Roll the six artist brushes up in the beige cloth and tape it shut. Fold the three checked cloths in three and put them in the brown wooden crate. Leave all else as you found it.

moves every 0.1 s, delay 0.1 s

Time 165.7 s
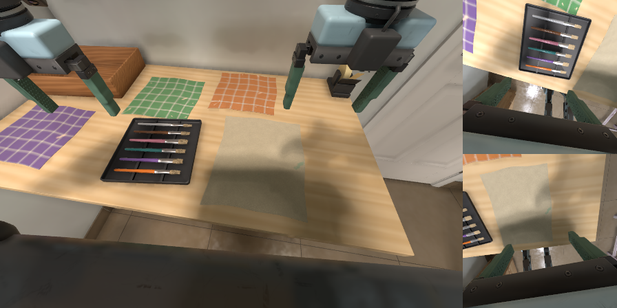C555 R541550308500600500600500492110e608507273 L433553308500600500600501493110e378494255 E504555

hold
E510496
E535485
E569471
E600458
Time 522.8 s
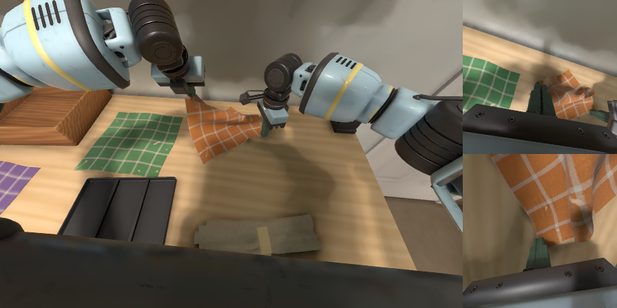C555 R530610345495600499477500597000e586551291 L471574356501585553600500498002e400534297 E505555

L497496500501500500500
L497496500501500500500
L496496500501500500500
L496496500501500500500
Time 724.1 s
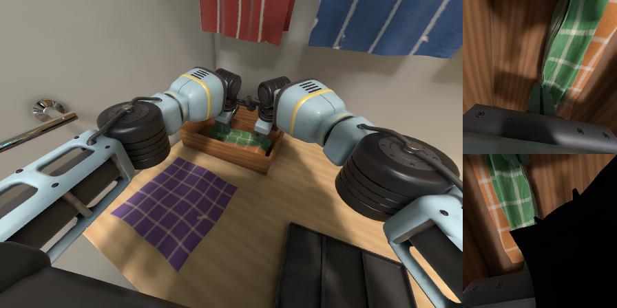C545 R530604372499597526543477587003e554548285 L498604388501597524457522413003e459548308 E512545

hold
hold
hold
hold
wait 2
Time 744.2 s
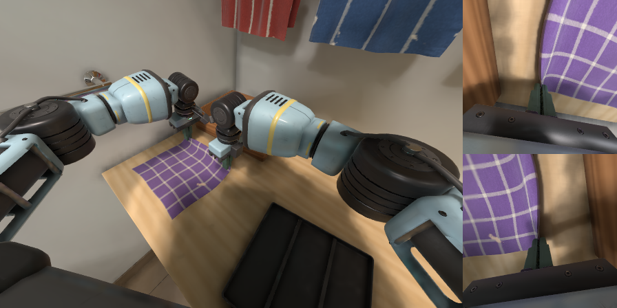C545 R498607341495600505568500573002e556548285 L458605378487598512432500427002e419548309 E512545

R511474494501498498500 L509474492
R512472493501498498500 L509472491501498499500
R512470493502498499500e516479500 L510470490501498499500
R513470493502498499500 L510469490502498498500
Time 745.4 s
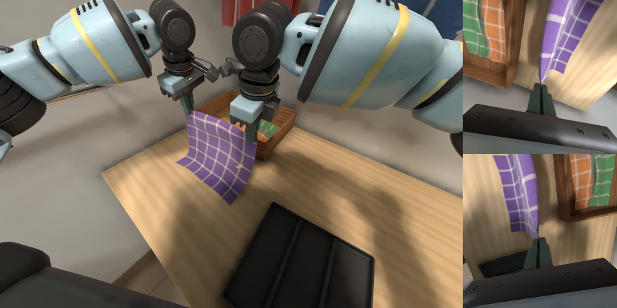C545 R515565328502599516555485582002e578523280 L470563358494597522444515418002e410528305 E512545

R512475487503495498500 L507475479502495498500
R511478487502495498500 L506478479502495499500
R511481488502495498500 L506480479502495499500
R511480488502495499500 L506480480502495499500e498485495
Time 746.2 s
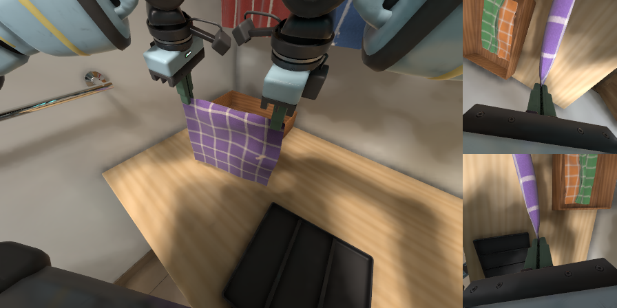C545 R524549317503597524542477588002e590515273 L475547340494596528458523412002e408517302 E512545

R510496488501495499500 L507496480501495499500
R510495488501495500500 L506496481501495500500
R509496489501496500500 L506496482500496500500
R508497490501496499500 L506496483500497499500
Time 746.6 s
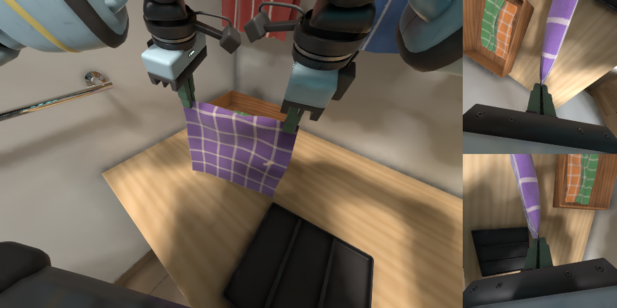C545 R529547311502597526536475590002e596515270 L478546331492595529464525410002e409515301 E512545

R507497491500497499500 L505497485501497499500
R506497492500497500500 L504497487501497500500
L502498492
R501500499
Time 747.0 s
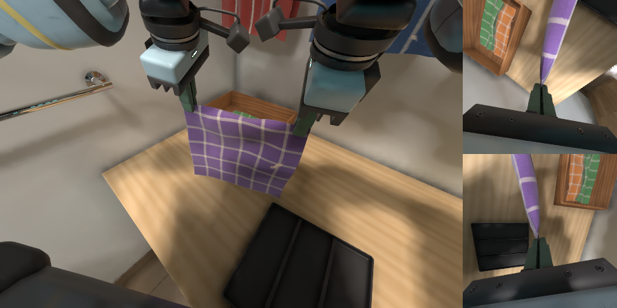C545 R531546308502596526532475591002e599515268 L480544326492595530468526409002e410514301 E512545

hold
R500500500
hold
hold
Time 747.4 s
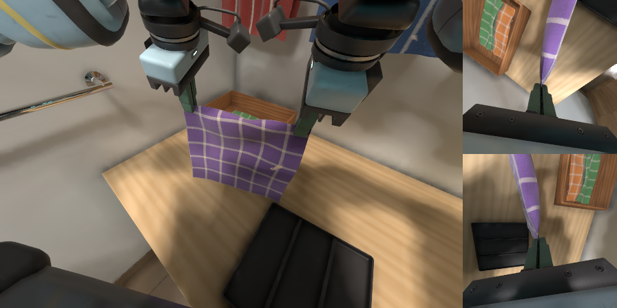C545 R531546308502597526532475591002e599515268 L480544326492595530468526409002e410514301 E512545

hold
hold
hold
hold
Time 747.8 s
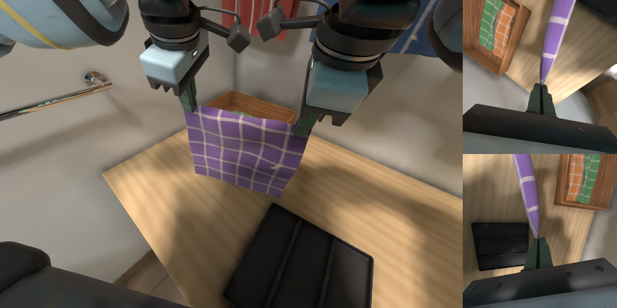C545 R531546308502597526532475591002e599515268 L480544326492595530468526409002e410514301 E512545

hold
hold
hold
hold
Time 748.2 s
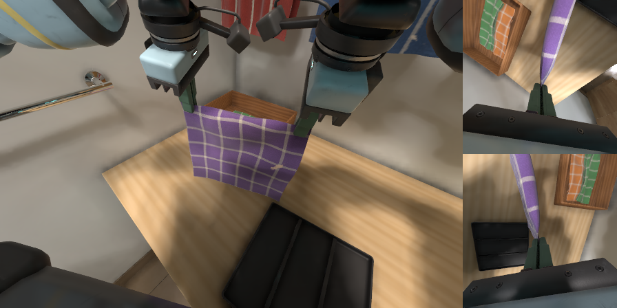C545 R531546308502597526532475591002e599515268 L480544326492595530468526409002e410514301 E512545

hold
hold
hold
hold
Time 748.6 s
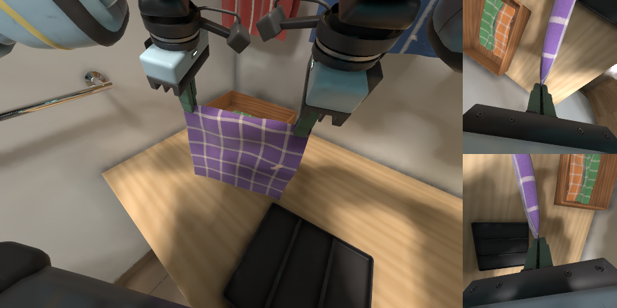C545 R531546308502597526532475591002e599515268 L480544326492595530468526409002e410514301 E512545

hold
hold
hold
hold
hold
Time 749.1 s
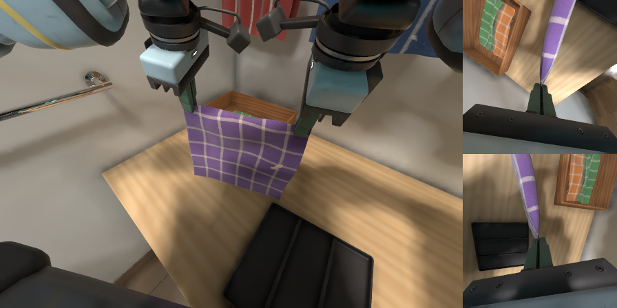C545 R531546308502597526532475591002e599515268 L480544326492595530468526409002e410514301 E512545

hold
B500500499
B502500491
B504500476
B506499459
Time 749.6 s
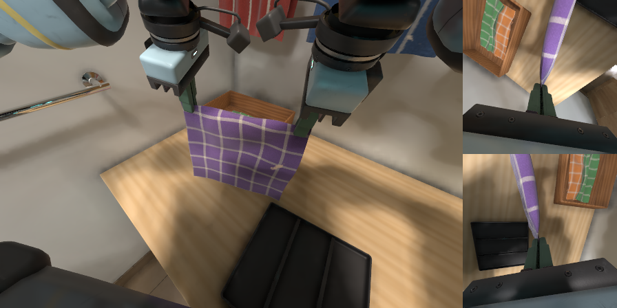C545 R531546308502596526532475591002e600515268 L480544326492595530468526409002e411514301 E512545

B508498446
B509497437
L501500500 B509497433
B509497433
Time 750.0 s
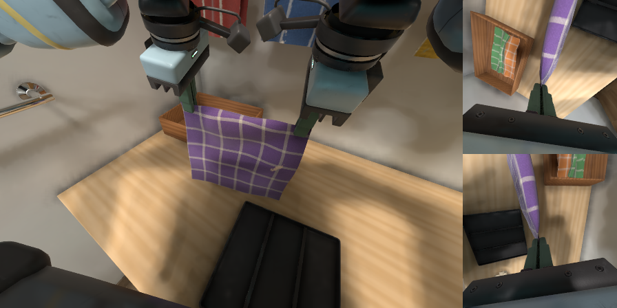C545 R531546308502597526532475591002e599515268 L480544326492595530468526409002e410514301 E512545

B509497438
B508498447
B506498462
B503499479
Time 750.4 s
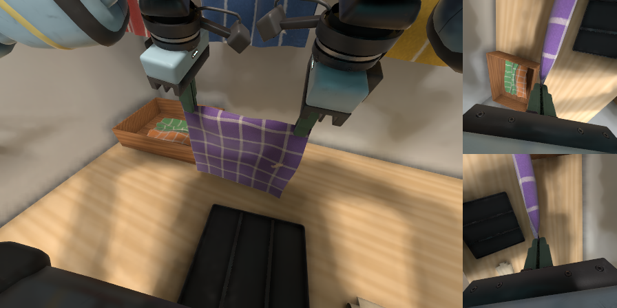C545 R531546308501597526531475592002e599515268 L480545326491595530468526409002e410514301 E512545

hold
hold
hold
hold
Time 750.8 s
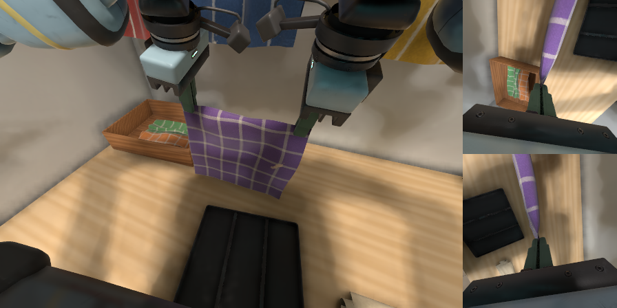C545 R531546308502597526531475592002e599515268 L480544326492595530468526409002e411514301 E512545

hold
hold
hold
hold
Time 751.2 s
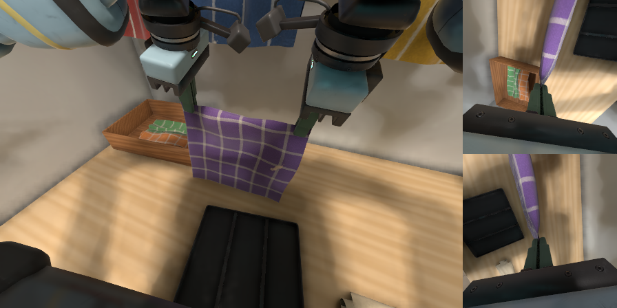C545 R531546308502597526531475592002e599515268 L480544326492595530468526409002e410514301 E512545

hold
hold
hold
hold
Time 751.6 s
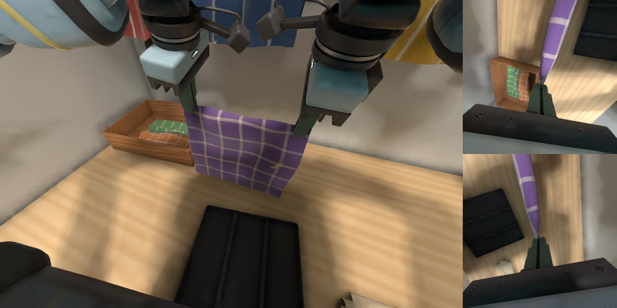C545 R531546308502597526531475592002e599515268 L480544326492595530468526409002e410514301 E512545

hold
hold
hold
hold
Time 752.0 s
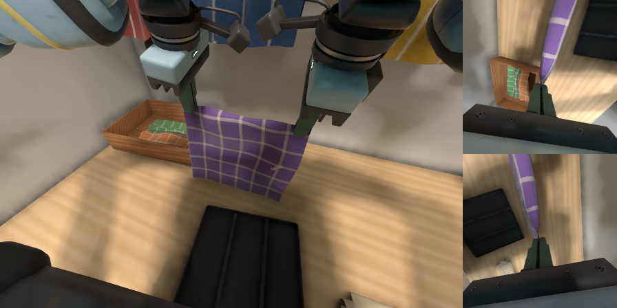C545 R531546308502597526531475592002e599515268 L480544326492595530468526409002e410514301 E512545

hold
hold
hold
hold
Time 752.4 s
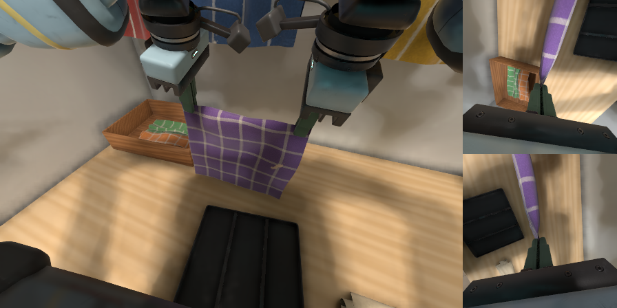C545 R531546308502597526531475591002e599515268 L480544326492595530468526409002e410514301 E512545

R500505500 L500505500
R500511500 L500510500499500500500e498499499
R500514500499500500500 L500513500e497498498
R499513500 L500512500499499500500e497498498
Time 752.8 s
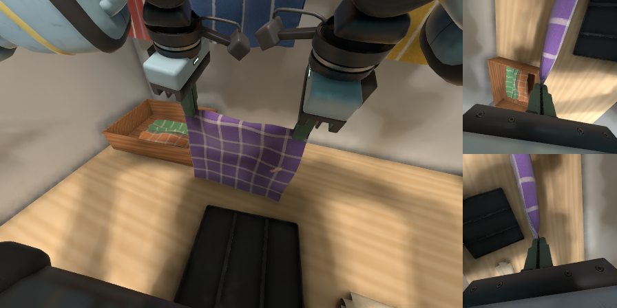C545 R531550308502597526531475592002e600517269 L480548326492595529468525409002e410514301 E512545

R499511501499500501500 L500511500e499501500
R500509501499500501500 L500509501499500500500e500502501
R501509501 L500509501
R501509502499500500500 L500509502498500501500
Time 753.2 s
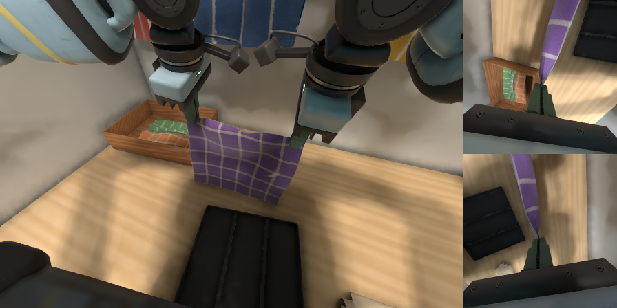C545 R531554309501597524532477592002e600519269 L480552326491596528468524408002e409514301 E512545

R501509505 L501509505
R502509508498500501500 L503510508
R503510510 L504510509499500500500
R504510510 L504510510
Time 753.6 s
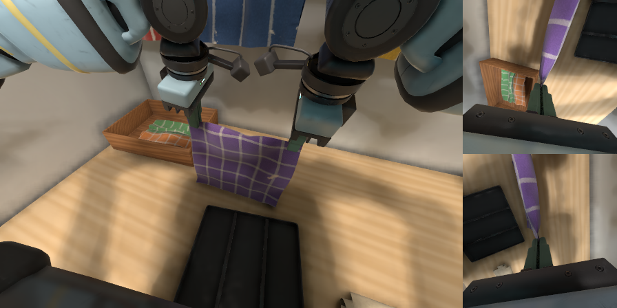C545 R532559312500598522532479593002e601522270 L481557329491596526469521408002e411517302 E512545

R504510511499500500500 L504511511499501501500
R504511512 L504511512499501501500
R504511513499500501500 L504512513
R505512513499500501500 L504512513499500500500
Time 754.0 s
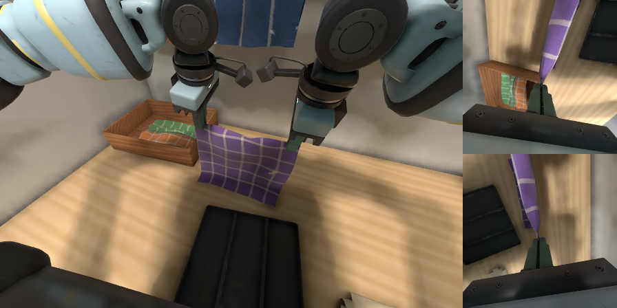C545 R534563317500598521531481593002e601525271 L483561334490597524468520407002e413520304 E512545

R505512513498501500500 L504511513498500500500
R504511512 L504511513
R504511513499500501500 L504512512499500501500
R504512513499500501500 L505513512499500501500
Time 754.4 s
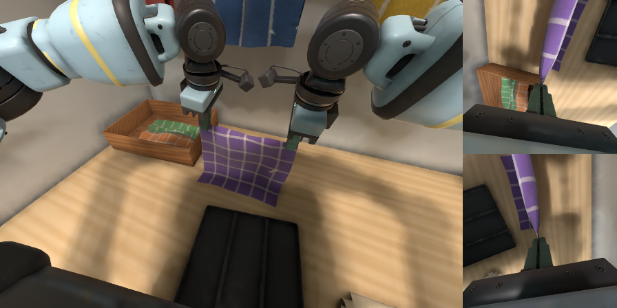C545 R536568322499598518532483593002e600529272 L484566340489597522468517407002e417523306 E512545

R505513513499500501500 L505513513499500501500
R504512512498500501500 L504512513499500501500
R504512512 L504512513499500500500e510503503
R504512512499500500500e497503502 L504512512499500500500
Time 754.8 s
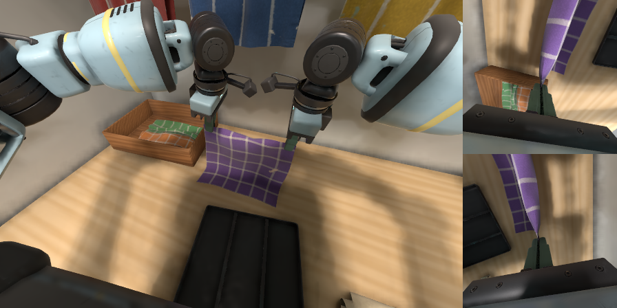C545 R538574328498599516532486594002e599532274 L486572345488597520468515407002e421525307 E512545

R504511511499500500500 L503510510499500500500
R503508510 L503509509
R503508508 L503508509499500500500
R503508508499500500500 L503508508
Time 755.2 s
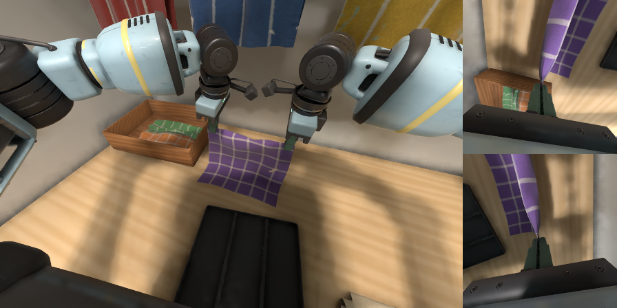C545 R539578332498599515532486594002e598534274 L488576350488598518468514406002e424527308 E512545

R503508508 L503508508499500501500
R503507508 L502508508
R502504505
L501502501
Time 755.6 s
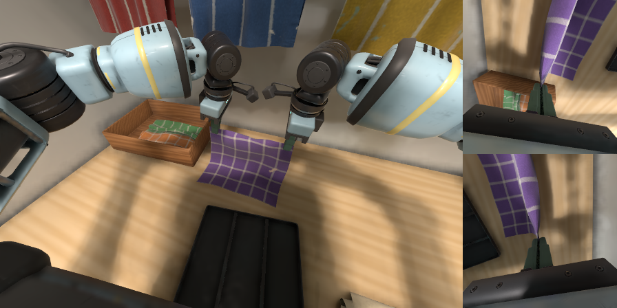C545 R540581335498599514532487594002e597536275 L489579353487598517468512406002e426529309 E512545

hold
hold
hold
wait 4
R496503496500501501500 L497502497500501500500
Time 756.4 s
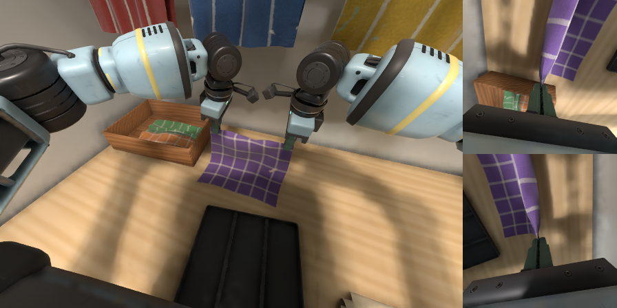C545 R540581335498599514532487594002e597536275 L489579353487598517468513406002e427529309 E512545

R493505492501501500500 L494504493501501499500
R492506489502501500500 L493506491502501499500
R492505489502502500500 L493506491502501499500
R493506487503501499500 L494506488502501499500
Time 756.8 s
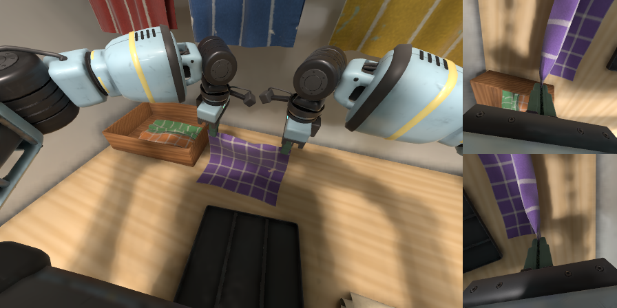C545 R538583331498599516533485593002e598537275 L487581350489597520467515407002e421530309 E512545

R494507485504500499500 L494507486503501499500
R494508484504500499500 L494507484504500499500
R494508484504500498500 L495507483504500498500
R494509483504500498500e504498498 L494508484504500498500e484499496
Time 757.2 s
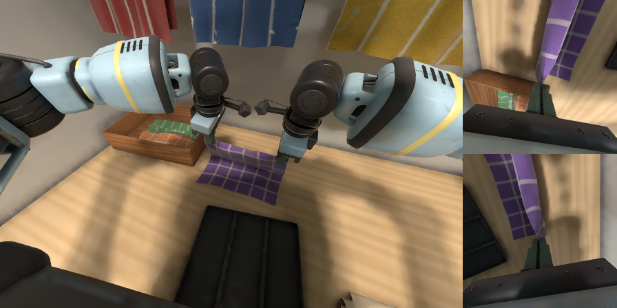C545 R535586325500598522534480592002e601538274 L484584344491596525466520408002e414531307 E512545

R494509483504500499500 L494509484504500498500
R495509484504500499500 L494509483504500499500
R494509485504500498500 L494510483504500499500
R494510485504500498500 L495510485504500499500
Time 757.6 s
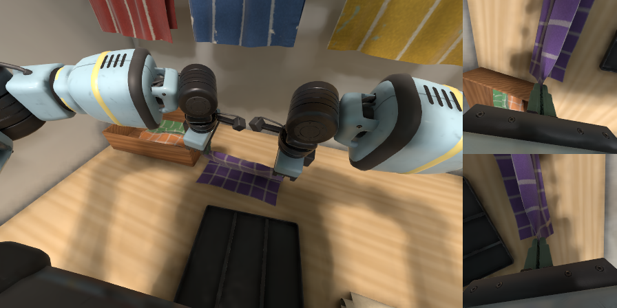C545 R532590318502596528533473590002e602538273 L481588336493595531467527410002e409532306 E512545

R495511485503500499500 L495510486503500499500
R496511486503501499500 L495511486503500499500
R495511487503501499500 L495511487503500499500
R495509490502500499500 L496509489502500499500
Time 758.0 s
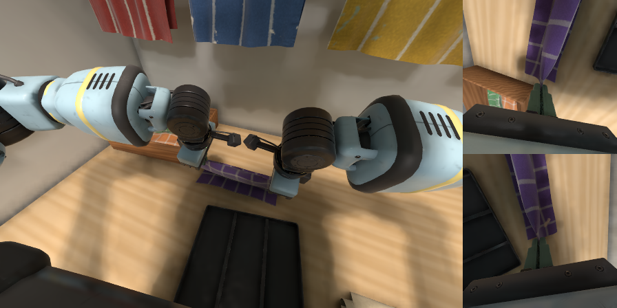C545 R530594312504594533533468589002e601540273 L479592330495593536468533411002e405534305 E512545

R497507492 L497507492
R498505493 L498506493
R498505493 L498505493
R497506493 L497505494
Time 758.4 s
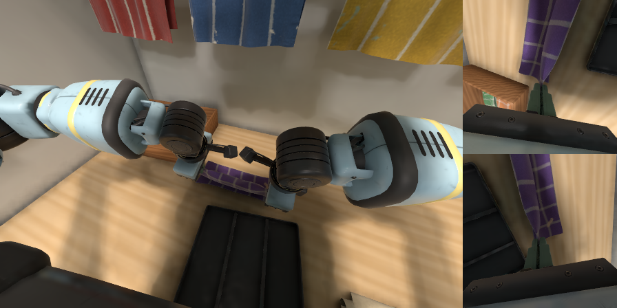C545 R528597308505594534533467588002e601541274 L478595327495593537468534412002e404536304 E512545

R497506494 L497505494
R499503496 L498504496
hold
hold
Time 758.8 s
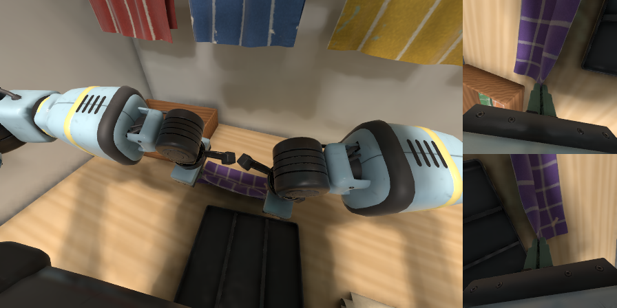C545 R528599306505594534533467588002e601542274 L477597325495593537468534412002e403537304 E512545

hold
hold
R499504497498500501500 L499503496498500501500
R497507494496500501500 L498506493496500502500
R497509492495500501500 L497508492495500502500
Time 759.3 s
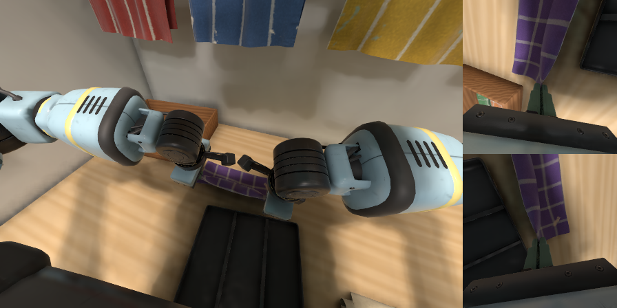C545 R527600305504595531533470589002e601543274 L477598323494594534467531411002e403537304 E512545

R497508492495500502500 L497508492495500502500
R498507493493500503500 L498507492493500503500
R498505494490500503500e502502499 L498506493490500504500e506498503
R498505494489500504500 L498505494489501504500
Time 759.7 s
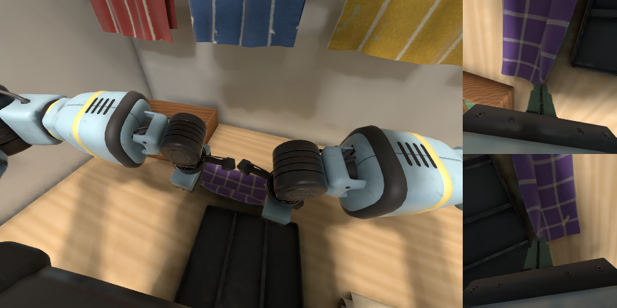C545 R526603301500598520534481592002e601546274 L475601320490597524467519408002e404538305 E512545

R498504495489500504500 L498504496489501504500
R500503500490500504500 L500502500490500503500
R502501505490500504500 L502500505490500503500
R503500508490500504500 L503500507490500504500
